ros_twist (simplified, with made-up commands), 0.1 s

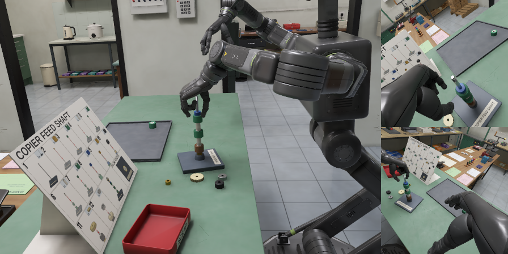R 375 -192 338, -16 39 -91, 92 39 0, 96, tips 15 -12 123, 21 106 124, 4 106 125, -13 107 122, -28 104 102. L 455 165 192, -2 -17 -98, -99 13 0, 19, tips 15 -23 124, 15 -70 125, 6 -43 74, -10 -40 66, -21 -39 60. Base. Camera 364 1199 540, 10 -93 -35, -99 -8 -6

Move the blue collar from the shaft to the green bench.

right_twist: {linear: {x: 0.000, y: 0.000, z: 0.000}, angular: {x: 0.00, y: 0.00, z: 0.00}}
right_gripper: {position: 0.096}
right_thumb: {thumb_x: 0.000, thumb_y: 0.000, thumb_z: 0.000}
right_index: {index_x: 0.000, index_y: 0.000, index_z: 0.000}
right_middle: {middle_x: 0.000, middle_y: 0.000, middle_z: 0.000}
right_ring: {ring_x: 0.000, ring_y: 0.000, ring_z: 0.000}
right_little: {little_x: 0.000, little_y: 0.000, little_z: 0.000}
left_twist: {linear: {x: -0.013, y: -0.092, z: -0.005}, angular: {x: 0.00, y: 0.00, z: 0.00}}
left_gripper: {position: 0.019}
left_thumb: {thumb_x: 0.000, thumb_y: 0.000, thumb_z: 0.000}
left_index: {index_x: 0.000, index_y: 0.000, index_z: 0.000}
left_middle: {middle_x: 0.000, middle_y: 0.000, middle_z: 0.000}
left_ring: {ring_x: 0.000, ring_y: 0.000, ring_z: 0.000}
left_little: {little_x: 0.000, little_y: 0.000, little_z: 0.000}
cmd_vel: {linear: {x: 0.000, y: 0.000}, angular: {z: 0.00}}
